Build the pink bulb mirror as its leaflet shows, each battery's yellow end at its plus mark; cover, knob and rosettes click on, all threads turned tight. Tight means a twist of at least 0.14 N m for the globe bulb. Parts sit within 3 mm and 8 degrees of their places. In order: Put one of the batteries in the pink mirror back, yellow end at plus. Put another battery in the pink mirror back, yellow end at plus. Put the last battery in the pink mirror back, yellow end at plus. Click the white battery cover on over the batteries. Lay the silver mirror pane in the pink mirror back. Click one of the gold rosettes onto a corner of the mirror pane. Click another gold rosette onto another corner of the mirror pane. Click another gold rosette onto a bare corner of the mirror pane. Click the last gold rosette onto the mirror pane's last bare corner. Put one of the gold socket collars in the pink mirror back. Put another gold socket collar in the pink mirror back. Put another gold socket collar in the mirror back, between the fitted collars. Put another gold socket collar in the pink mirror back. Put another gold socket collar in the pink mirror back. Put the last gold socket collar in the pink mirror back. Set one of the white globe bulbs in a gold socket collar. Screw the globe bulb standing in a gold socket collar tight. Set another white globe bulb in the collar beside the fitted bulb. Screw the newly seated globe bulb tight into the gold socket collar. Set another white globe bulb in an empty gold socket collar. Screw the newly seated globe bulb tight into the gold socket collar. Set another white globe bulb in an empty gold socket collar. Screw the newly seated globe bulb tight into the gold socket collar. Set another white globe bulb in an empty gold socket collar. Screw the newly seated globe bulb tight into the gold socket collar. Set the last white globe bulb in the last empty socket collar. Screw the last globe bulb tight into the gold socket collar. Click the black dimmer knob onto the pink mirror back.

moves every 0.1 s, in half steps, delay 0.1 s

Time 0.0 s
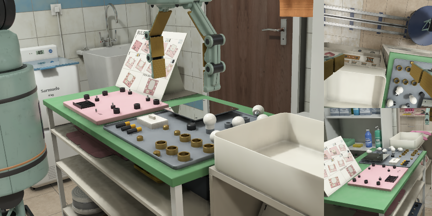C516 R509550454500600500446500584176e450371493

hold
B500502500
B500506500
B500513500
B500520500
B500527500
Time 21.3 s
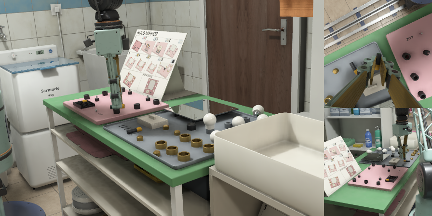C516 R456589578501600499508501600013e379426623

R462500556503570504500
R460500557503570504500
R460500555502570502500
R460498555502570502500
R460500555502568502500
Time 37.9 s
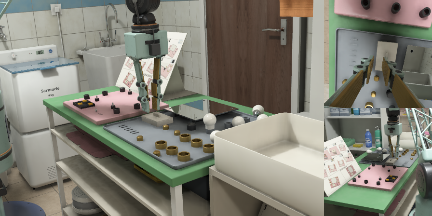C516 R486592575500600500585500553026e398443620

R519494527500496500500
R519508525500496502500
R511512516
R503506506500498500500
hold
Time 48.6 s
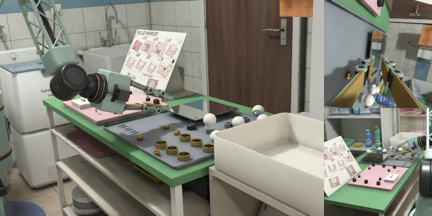C516 R498592571578536552530407519022e385463575

R505514505
hold
hold
hold
R502504502
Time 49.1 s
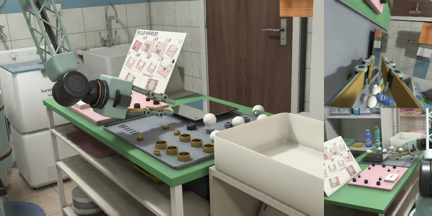C516 R499595572579534551529406518022e387466575

R505510503
R509516502
R513520504
R515526505
R520528506
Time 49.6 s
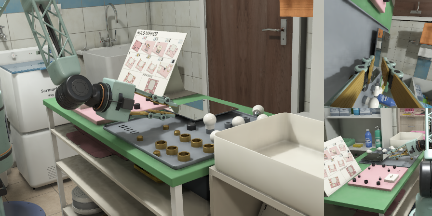C516 R501599573579535551529406518022e390470574

R525522503
R533516504
R533508504
R531502502
R527500501
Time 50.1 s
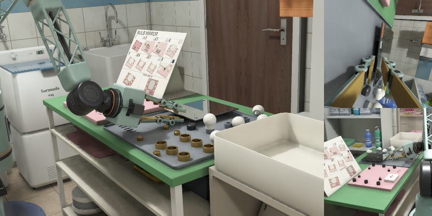C516 R508603574579534551529406518022e394475575

R521502502
R512500500
R508502498
hold
hold
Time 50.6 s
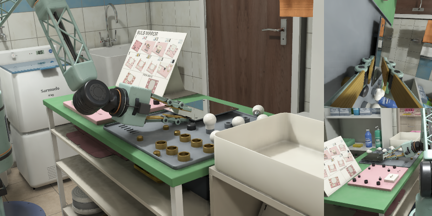C516 R512603574579535551529406518021e396476576

R500502500500500498479
hold
R502502500500500500500
hold
R500498500
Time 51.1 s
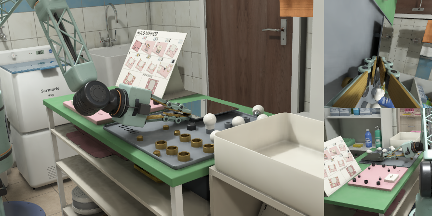C516 R512603574579534551528406518009e396477576

hold
hold
hold
R500492500
R500478502
